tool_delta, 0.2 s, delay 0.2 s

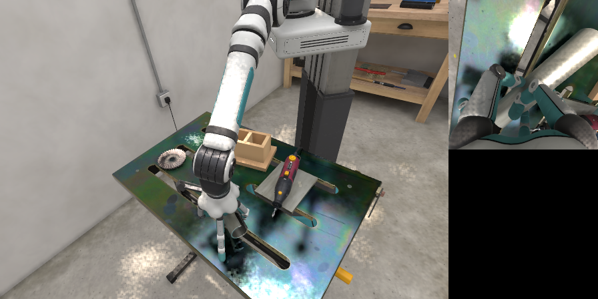R -74 572 392, -7 98 21, 95 0 33, 60, tips 0 -8 134, -20 7 93, 26 48 148, -27 46 149, -114 -38 127. Camera 598, -7 65 76, 99 11 0

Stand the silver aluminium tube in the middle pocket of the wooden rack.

R504499467500500501485t500519482i500500500m492476495r509476495l496499495
